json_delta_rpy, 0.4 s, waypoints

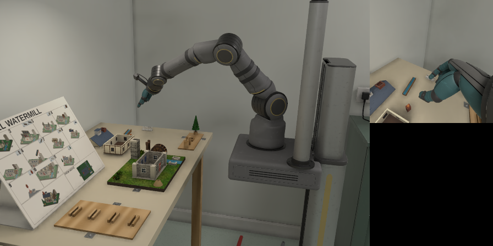R 606 -102 177, 56 2 -83, 4 -100 1, 23, tips 13 15 105, 13 64 106, 5 37 62. Base. Camera 29 1315 566, 25 -92 -30, -97 -26 1

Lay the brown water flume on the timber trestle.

{"arm": {"position": {"x": 27.4, "y": -7.5, "z": -25.0}, "rotation": {"roll": -0.5, "pitch": 15.7, "yaw": 20.9}, "thumb": {"thumb_x": 0.0, "thumb_y": 0.6, "thumb_z": 0.0}, "index": {"index_x": 0.0, "index_y": -0.5, "index_z": 0.0}, "middle": {"middle_x": 0.0, "middle_y": 0.0, "middle_z": 0.1}}, "base": {"forward": 0.1, "left": -0.2, "turn_left": 0.0}}
